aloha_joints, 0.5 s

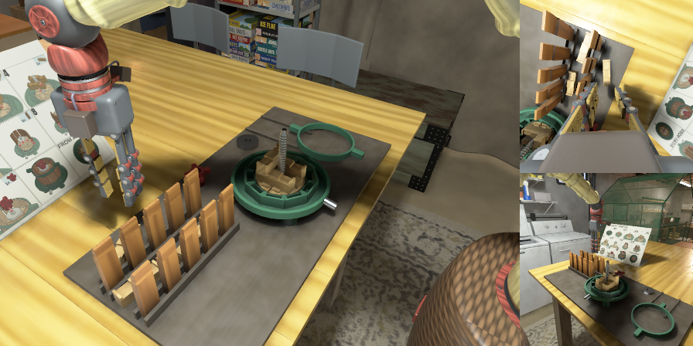R joints -28 33 16 64 0 68 -91, 667 338 147, 0 -1 -100, 87 49 -1, 36. Torso joints 276. Camera 196 548 558, 49 -60 -63, -76 -64 2
[-0.489, 0.574, 0.274, 1.109, -0.008, 1.186, -1.592, 0.27, 0.276]

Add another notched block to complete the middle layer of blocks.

[-0.488, 0.585, 0.303, 1.128, -0.004, 1.120, -1.596, 0.27, 0.276]
